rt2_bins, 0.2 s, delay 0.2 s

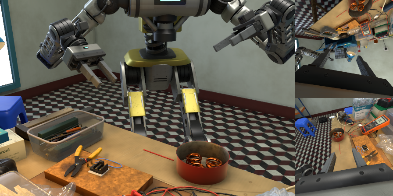R 423 -255 202, 60 54 -58, 70 -72 5, 51. L 445 78 296, 23 -88 -42, 94 8 34, 83. Camera 1227 -272 440, -93 16 -34, 17 99 0

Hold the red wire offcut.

0 134 148 99 116 146 127 185 136 114 114 148 114 116 83
